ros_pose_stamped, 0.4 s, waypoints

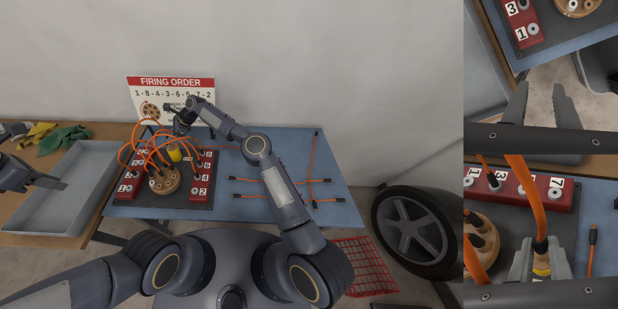R 535 323 166, -16 68 -72, 97 25 2, 17. L 218 499 312, 18 -9 -98, -43 -90 0, 28. Base. Head 3 53. Camera 46 6 701, 60 3 -80, 5 -100 0
right_pose: {position: {x: 0.5347, y: 0.3227, z: 0.1664}, orientation: {x: -0.563, y: -0.736, z: -0.237, w: 0.292}}
right_gripper: {position: 0.0166}
left_pose: {position: {x: 0.2176, y: 0.4993, z: 0.3117}, orientation: {x: 0.970, y: -0.220, z: 0.099, w: 0.021}}
left_gripper: {position: 0.0281}
base: {forward: 0.0000, left: 0.0000, turn_left: 0.000}
head: {pan: 0.049, tilt: 0.921}

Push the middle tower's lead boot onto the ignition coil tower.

right_pose: {position: {x: 0.5346, y: 0.3246, z: 0.1564}, orientation: {x: -0.562, y: -0.736, z: -0.237, w: 0.293}}
right_gripper: {position: 0.0003}
left_pose: {position: {x: 0.2172, y: 0.5001, z: 0.3123}, orientation: {x: 0.970, y: -0.220, z: 0.099, w: 0.021}}
